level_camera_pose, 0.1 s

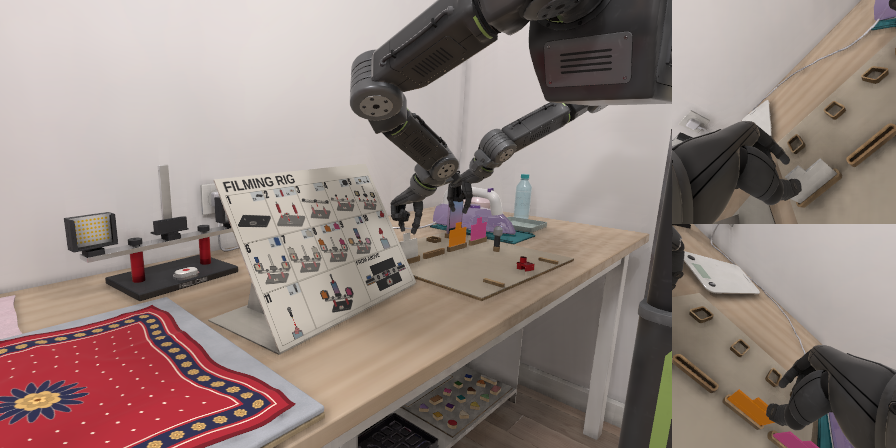R 346 230 1231, 0 100 0, -64 0 77, 14, tips 13 21 104, 12 58 106, 5 37 63, -8 33 56, -18 33 50. L 184 257 1101, 1 100 0, 64 -1 -77, 12, tips 13 -22 105, 13 -56 106, 5 -36 62, -8 -33 55, -18 -33 50. Base. Camera 356, 0 22 98, 100 -1 0
R586558558500600500436500577014t500500500i500500500m500500500r500500500l500500500 L546564525501600500564499423012t500500500i500500500m500500500r500500500l500500500 B500500500

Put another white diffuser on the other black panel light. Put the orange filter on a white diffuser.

R587567558500600500436500577010t500503500i500495500r500500499l500500499 L546568525501600500564499423004t500495500i500505500m500500501r499500500
